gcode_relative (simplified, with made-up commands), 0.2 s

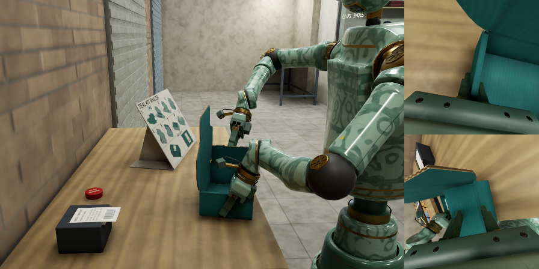R 444 -137 133, 29 59 -75, -9 -76 -64, 42. L 465 113 26, 46 -4 -89, -10 -100 -1, 9. Base. Camera 476 1043 525, 6 -96 -27, -100 -6 0

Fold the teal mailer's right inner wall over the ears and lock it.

T1 G91 G1 X0.3 Y10.8 Z-17.7 A-1.4 B-2.0 C-1.4 S68.6
T2 G91 G1 X0.0 Y0.0 Z0.0 A0.0 B0.0 C0.0 S0.0
